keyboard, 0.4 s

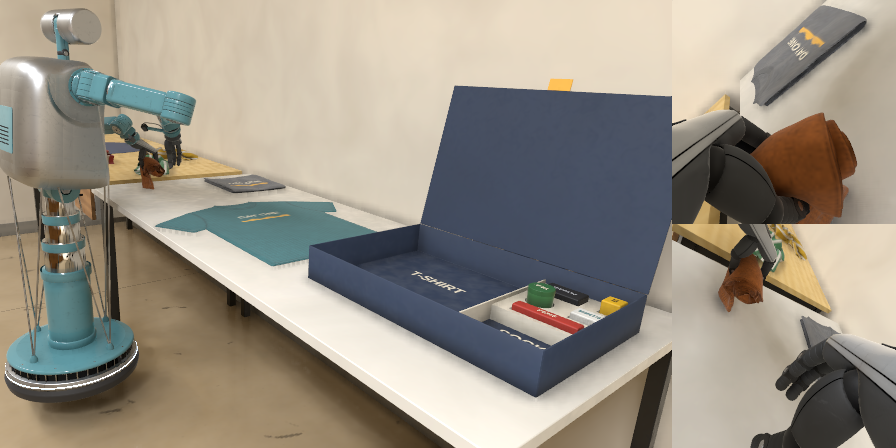R -615 344 2011, 0 100 0, -2 0 100, 49, tips 15 15 124, 21 79 125, 4 78 125. L -796 417 2254, 0 100 0, -67 0 -74, 20, tips 15 -28 124, 21 -64 126, 4 -63 125. Base. Camera 506, 1 27 96, 100 -5 0

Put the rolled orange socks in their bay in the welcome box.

R> d1 r6 L> r6 x1
